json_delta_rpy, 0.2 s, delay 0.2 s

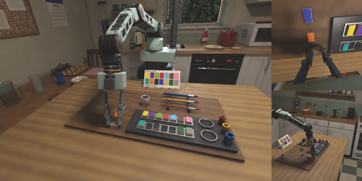R 788 -1 43, 26 6 -96, -22 98 0, 31. Base. Camera 1168 230 383, -84 -30 -45, -32 95 -4

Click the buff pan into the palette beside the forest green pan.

{"arm": {"position": {"x": -1.2, "y": 21.4, "z": 20.6}, "rotation": {"roll": -1.2, "pitch": -0.1, "yaw": 8.0}, "grip": 0.01}}
